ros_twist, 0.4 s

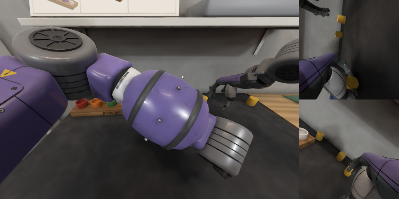R 552 -275 96, 8 0 -100, 99 8 8, 65, tips 15 6 124, 24 87 125, 7 86 125, -10 41 66. L 467 -50 27, 29 63 -72, -91 42 0, 32, tips 15 -22 125, 23 -69 126, 6 -69 125, -10 -41 59. Base. Head 0 35. Camera 224 0 334, 82 0 -57, 0 -100 0

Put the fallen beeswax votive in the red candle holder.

right_twist: {linear: {x: 0.000, y: 0.000, z: 0.000}, angular: {x: 0.00, y: 0.00, z: 0.00}}
right_gripper: {position: 0.065}
right_thumb: {thumb_x: 0.000, thumb_y: 0.000, thumb_z: 0.000}
right_index: {index_x: 0.000, index_y: 0.000, index_z: 0.000}
right_middle: {middle_x: 0.000, middle_y: 0.000, middle_z: 0.000}
right_ring: {ring_x: 0.000, ring_y: 0.000, ring_z: 0.000}
left_twist: {linear: {x: 0.017, y: 0.074, z: 0.104}, angular: {x: -0.25, y: 0.10, z: 0.08}}
left_gripper: {position: 0.017}
left_thumb: {thumb_x: -0.002, thumb_y: 0.000, thumb_z: -0.003}
left_index: {index_x: 0.000, index_y: 0.000, index_z: 0.000}
left_middle: {middle_x: 0.000, middle_y: 0.000, middle_z: 0.000}
left_ring: {ring_x: 0.000, ring_y: -0.003, ring_z: -0.004}
cmd_vel: {linear: {x: 0.000, y: 0.000}, angular: {z: 0.000}}
head: {pan: 0.00, tilt: 0.00}
